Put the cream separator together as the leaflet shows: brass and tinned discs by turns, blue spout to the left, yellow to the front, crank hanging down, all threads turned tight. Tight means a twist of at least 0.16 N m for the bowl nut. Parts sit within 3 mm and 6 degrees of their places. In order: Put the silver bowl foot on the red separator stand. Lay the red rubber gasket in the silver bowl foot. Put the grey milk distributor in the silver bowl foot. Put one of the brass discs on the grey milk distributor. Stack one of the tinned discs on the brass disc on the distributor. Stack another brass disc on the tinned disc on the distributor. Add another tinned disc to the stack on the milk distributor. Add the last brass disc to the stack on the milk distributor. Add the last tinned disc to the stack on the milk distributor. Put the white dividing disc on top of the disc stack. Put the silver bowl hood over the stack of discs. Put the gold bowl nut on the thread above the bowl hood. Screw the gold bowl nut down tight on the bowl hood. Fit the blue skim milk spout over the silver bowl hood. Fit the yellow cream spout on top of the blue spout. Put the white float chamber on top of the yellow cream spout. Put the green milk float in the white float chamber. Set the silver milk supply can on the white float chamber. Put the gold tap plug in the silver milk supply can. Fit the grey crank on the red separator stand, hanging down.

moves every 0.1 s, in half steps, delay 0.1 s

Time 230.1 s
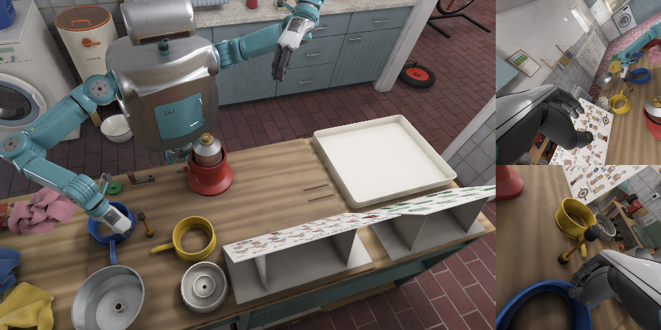C552 R403725352481597512582522448000t515538624i523551625m505550625e329677394 L526615417493598484541518589037t515479624i524427625m507427625e546624494

R500466500t502517493i499493497m501493496
Rt502518493i498492497m500492496
R500496500
hold
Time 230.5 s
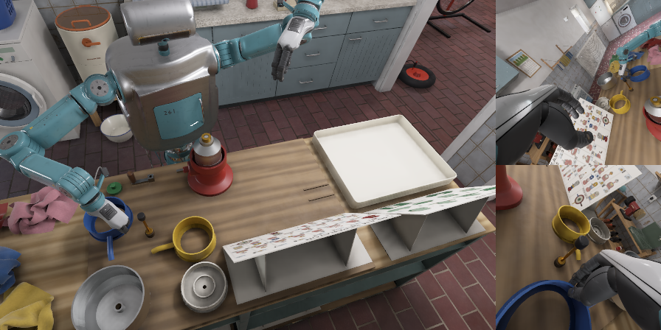C552 R403718352481597512582522448000t515538624i523551625m506550625e330675393 L526615417493598484541518589037t515479624i524427625m507427625e546624494

hold
R501476503
R498450508500498500500
R494426522499490502500
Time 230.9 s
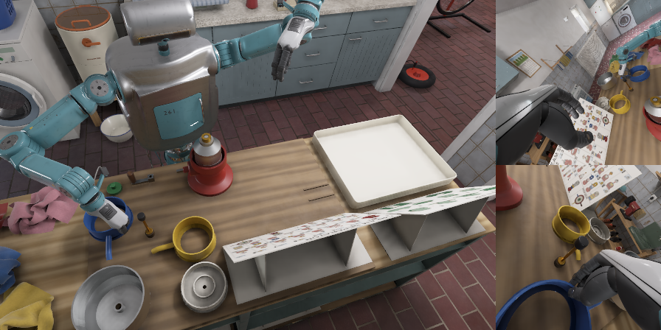C552 R403717352481597512582522448000t515538624i523551625m505550625e330675393 L526615417493598484541518589037t515479624i524427625m507427625e546624494

R491414538499480502500
R492412556500472500500
R493416572502466501500
R496424584502462501500
